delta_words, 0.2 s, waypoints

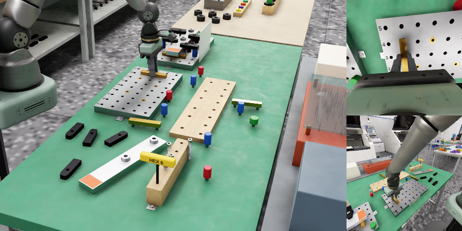R -54 686 1515, 9 100 -3, -33 0 -95, 17. Base. Camera 1547, 1 50 87, 100 -3 0

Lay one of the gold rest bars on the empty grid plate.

R down 2 tipaway 0 open 14 B500500500
